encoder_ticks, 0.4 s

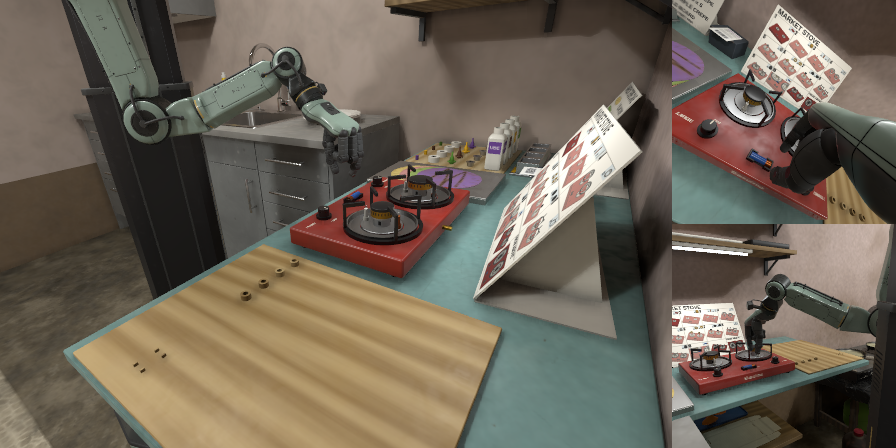R joints -82 2 111 -25 -84 41, 217 476 135, 0 3 -100, 79 62 2, 16, tips 20 32 149, 20 81 150, 8 53 89, -13 49 80. Torso joints 755. Base. Camera 1005 258 373, -88 21 -43, 26 97 -4
1114,2072,3309,1767,1096,2512,16,20,32,149,20,81,150,8,53,89,-13,49,80,755,0,0,2048

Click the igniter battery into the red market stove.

1113,2049,3431,1768,1002,2470,41,19,13,149,20,99,150,8,53,89,-13,49,80,755,0,0,2048
